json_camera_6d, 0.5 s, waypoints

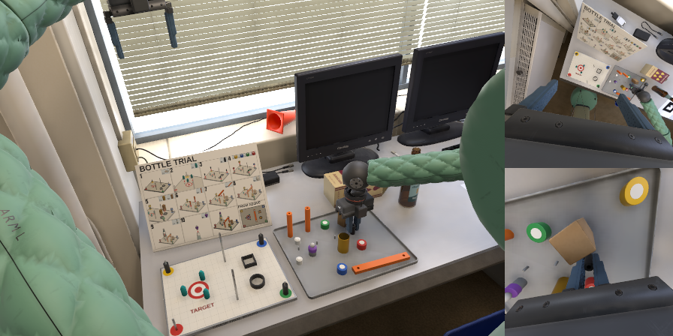R 333 197 1158, 9 84 54, 94 -25 23, 15. L -235 -271 782, 9 84 54, 88 -32 34, 110. Base. Camera 1585, -10 -84 -54
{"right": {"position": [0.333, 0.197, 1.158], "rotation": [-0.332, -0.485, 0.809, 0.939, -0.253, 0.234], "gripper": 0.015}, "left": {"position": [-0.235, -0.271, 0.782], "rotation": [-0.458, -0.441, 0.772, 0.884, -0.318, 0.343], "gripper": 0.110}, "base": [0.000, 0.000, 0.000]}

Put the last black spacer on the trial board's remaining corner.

{"right": {"position": [0.316, 0.147, 1.118], "rotation": [-0.332, -0.485, 0.809, 0.939, -0.253, 0.234], "gripper": 0.007}, "left": {"position": [-0.235, -0.271, 0.782], "rotation": [-0.458, -0.441, 0.772, 0.884, -0.319, 0.343], "gripper": 0.110}, "base": [0.000, 0.000, 0.000]}
